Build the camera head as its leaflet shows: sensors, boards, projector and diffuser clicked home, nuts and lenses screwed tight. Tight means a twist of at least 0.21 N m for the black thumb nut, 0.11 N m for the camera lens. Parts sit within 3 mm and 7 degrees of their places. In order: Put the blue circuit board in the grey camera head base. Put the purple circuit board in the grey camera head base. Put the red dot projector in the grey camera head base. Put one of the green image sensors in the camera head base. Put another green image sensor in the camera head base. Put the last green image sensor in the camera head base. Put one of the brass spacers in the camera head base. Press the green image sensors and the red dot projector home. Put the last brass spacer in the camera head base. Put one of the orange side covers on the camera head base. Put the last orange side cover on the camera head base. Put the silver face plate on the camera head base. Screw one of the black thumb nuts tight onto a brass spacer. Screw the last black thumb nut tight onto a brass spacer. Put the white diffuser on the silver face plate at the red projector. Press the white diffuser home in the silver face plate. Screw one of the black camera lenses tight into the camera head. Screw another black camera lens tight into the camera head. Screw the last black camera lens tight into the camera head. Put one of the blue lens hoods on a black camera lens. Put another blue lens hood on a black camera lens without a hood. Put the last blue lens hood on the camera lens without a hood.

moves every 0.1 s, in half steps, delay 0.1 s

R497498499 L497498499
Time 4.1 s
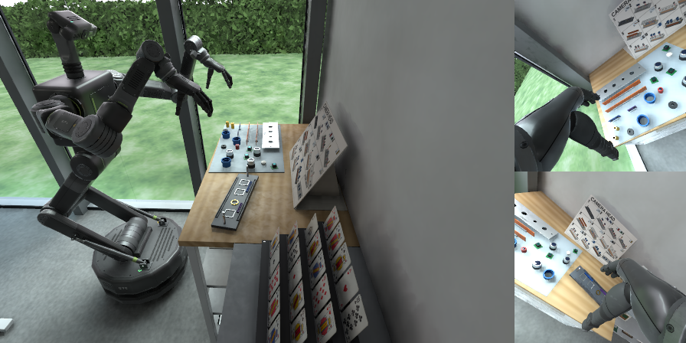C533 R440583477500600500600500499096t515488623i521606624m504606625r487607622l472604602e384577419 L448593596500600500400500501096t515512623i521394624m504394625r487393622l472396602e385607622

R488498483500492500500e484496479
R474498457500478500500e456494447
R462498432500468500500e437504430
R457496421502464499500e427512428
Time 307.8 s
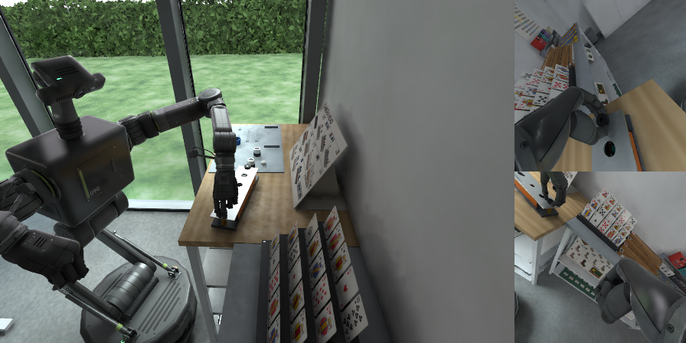C533 R398620338500600501600500499000t521544580i517548625m506543574r490540566l478539559e309602305 L466644413500600500513500599019t515471624i523437625m506437625r490459557l478458551e453591510

L498498501500608500500
L498498501498614501500e519526408
L498498501500616500500t501477492
L496498502500616500500
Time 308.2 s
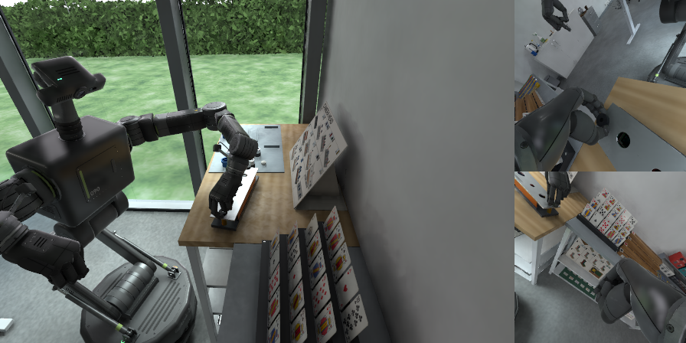C533 R398620338500600500600500499000t521544580i517548625m506543574r490540566l478539559e309602305 L466644413500600500576500565019t515471624i523437625m506437626r490458556l478458551e457597493

L496500502500616500500e500502384
L498498501500614500500
L496498502501588497500
L496498502501544497500
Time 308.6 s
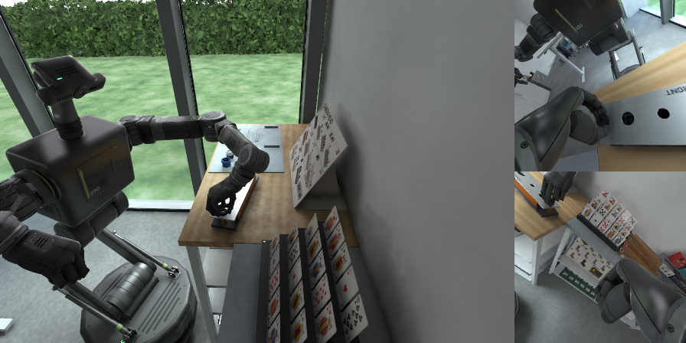C533 R398620338500600500600500499000t521544580i517548625m506543574r490540566l478539559e309602305 L466644413499600499600501493019t515471624i523437625m506437625r490458556l478458551e456598473

hold
L498498501502502499500
hold
hold
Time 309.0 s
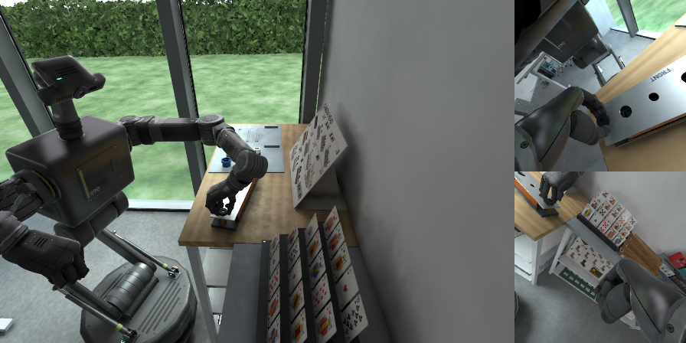C533 R398620338500600500600500499000t521544580i517548625m506543574r490540566l478539559e309602305 L466644413499600500598501482019t516472624i523437625m506438625r490458556l478458551e455598471

L496498502501496497500t500483495i499508498m500507497
L496498502501486497500t500495499i500502499m500502499
L498498501501452497500t500501500i500499500m500499500e504496542
L499500503501416497500t500501500i500498500m500498500
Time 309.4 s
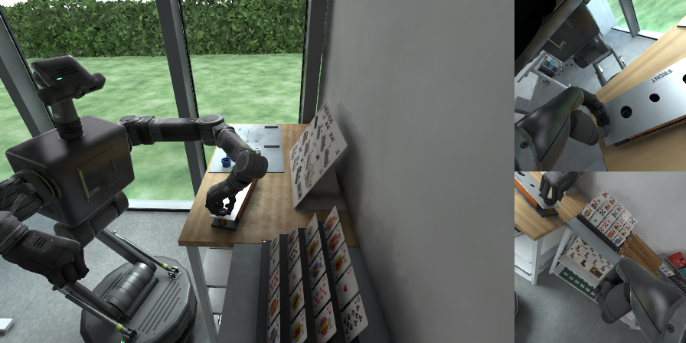C533 R398620338500600501600500499000t521544580i517548625m506543574r490540566l478539559e309602305 L466644413499600500599501488021t515473625i524437625m506437625r490458556l478458551e456598475

L500498504501396497500t500501500i500498500m500497500e506498600
L500498504500390500500t501501500i500498500m500497500
L499498503498390501500t501504499i500494500m500493500r500501502l500501501e492490609
L499498503497388499500r500501504l500502504
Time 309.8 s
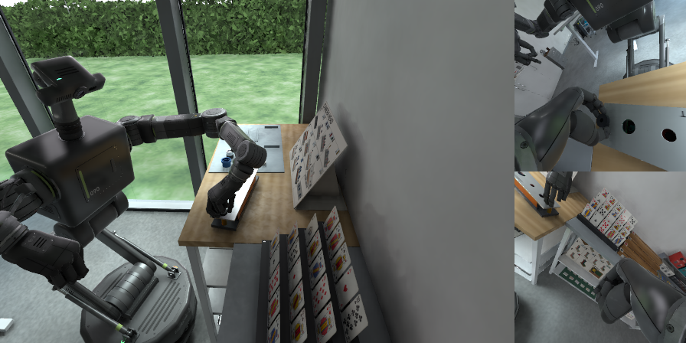C533 R398620338500600501600500499000t521544580i517548625m506543574r490540566l478539559e309602305 L466644413500600501584500555027t515476625i524434625m506434625r490458556l478458551e456597495

L499496503499388498500t500502500r500501503l501503504
L499498503499390498500r500501506l501501505e477458579
L499496503497400499500e474436558
L499498503497412499500r500500504l500500503
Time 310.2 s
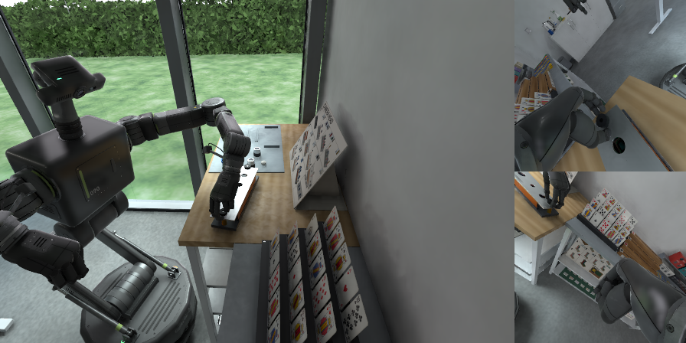C533 R398620338500600501600500499000t521544580i517548625m506543574r490540566l478539559e309602305 L466644413500600501523499597035t515478624i524429625m506429625r490460562l479461556e452589510

L499496503497418499500r500500502e479428516
R499498503 L498498501499424498500r500500502l500500502
L498496501500426500500
L496500502500424500500e496472482
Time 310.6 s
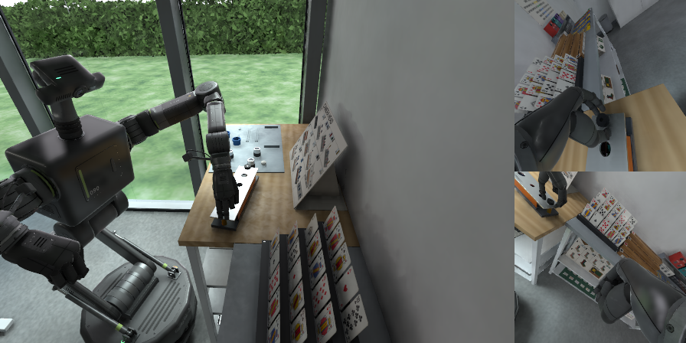C533 R398620338500600500600500499000t521544580i517548625m506543574r490540566l478539559e309602305 L466644413500600501468499595034t515478625i524429625m506429625r490460566l478461559e449576511

L499498503498418501500
L501498502499414498500
L501494502499406498500
L498496501500398500500e505472414
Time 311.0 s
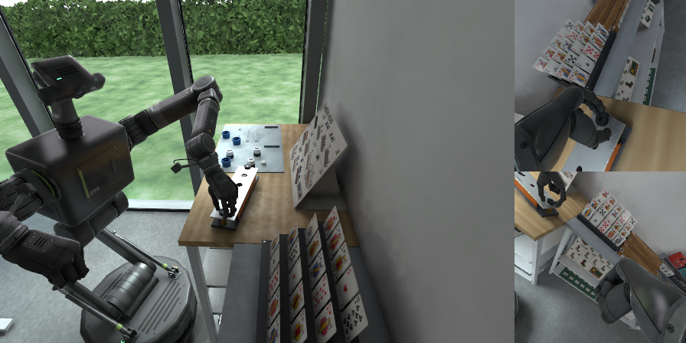C533 R398620338500600500600500499000t521544580i517548625m506543574r490540566l478539559e309602305 L466644413500600500422500563034t515478625i524429625m506429625r490460566l478461560e449572503

L500498500500390500500
L500498500502390499500e499478393
L498498501502388499500
L499498503500392500500e494498400
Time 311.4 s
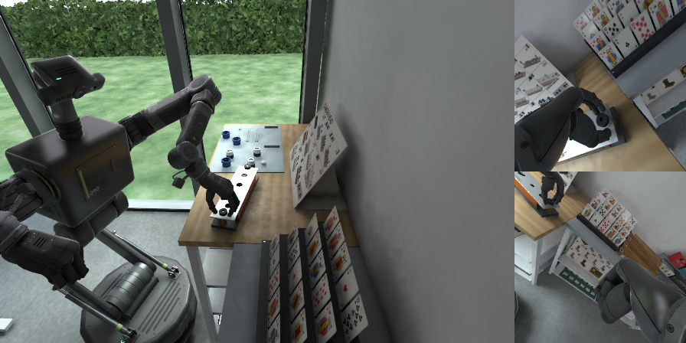C533 R398620338500600500600500499000t521544580i517548625m506543574r490540566l478539559e309602305 L466644413500600500400500494034t515478625i524429625m506429625r490460566l478461560e449568483

L497500503501424502500
L497500503501464502500
L497498503
hold
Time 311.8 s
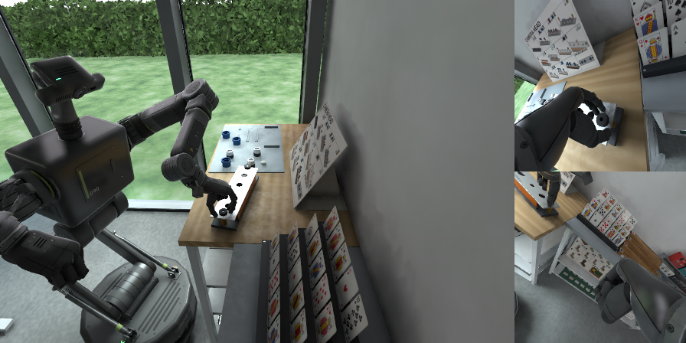C533 R398620338500600501600500499000t521544580i517548625m506543574r490540566l478539559e309602305 L466644413500600500412500452034t515478625i524429625m506429625r490460566l478461560e449569475

hold
L498498501500504500500t500495500i500504500m501505500
L498498501500510500500t500489500i500509500m501510500
L499498503500514500500t500495499i500501500m500502499
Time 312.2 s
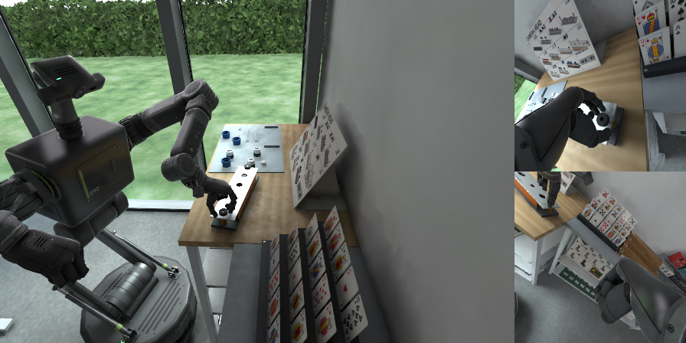C533 R398620338500600501600500499000t521544580i517548625m506543574r490540566l478539559e309602305 L466644413500600500411500454029t515476625i524432625m506431626r490460566l478461560e449569475

L499498503500520500500t501485496i499506498m499506497r500500498l501500498
L499498503500532500500t502474490i498512496m499512494r500500497
L499498503500546500500t502472488i498514495m500514494r500500497l501500497
L499498503500572500500t501479492i499510497m500510496r500500497e503498565
